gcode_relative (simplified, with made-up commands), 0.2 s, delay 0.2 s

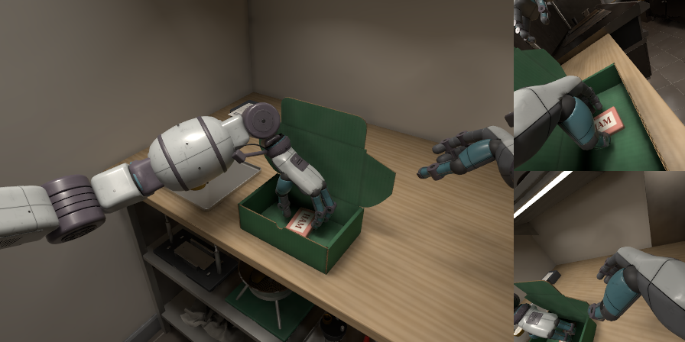R 860 -237 255, 4 81 -58, 100 -4 1, 62, tips 21 17 153, 30 99 155, 6 99 155. L 796 13 46, 1 -1 -100, -13 99 -1, 58, tips 21 -18 153, 30 -95 154, 6 -96 155. Base. Camera 188 -345 660, 64 52 -56, 60 -80 -5

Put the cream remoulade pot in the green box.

T1 G91 G1 X0.0 Y0.0 Z0.0 A0.0 B0.0 C0.0 S62.0
T2 G91 G1 X-4.3 Y14.5 Z30.1 A0.3 B0.2 C1.8 S84.7
T2 M100 (thumb) -0.1 6.2 0.0
T2 M100 (index) 0.0 -6.6 0.1
T2 M100 (middle) 0.0 -6.6 0.0
